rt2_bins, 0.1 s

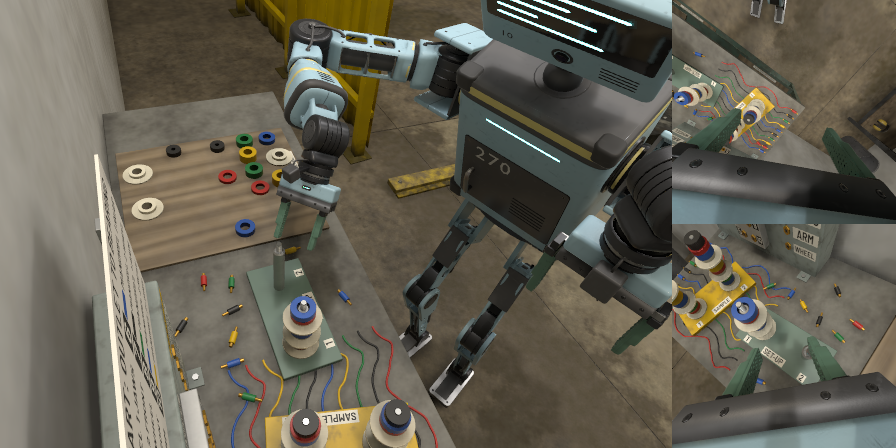R 568 -198 1027, 54 23 -81, 40 -91 0, 62. L 506 268 1260, 0 0 -100, 0 100 0, 110. Base. Camera 985 259 1755, -51 -44 -74, -72 69 9

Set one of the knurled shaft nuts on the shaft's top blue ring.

0 121 109 128 125 132 134 112 128 128 128 128 128 128 0 128 128 128
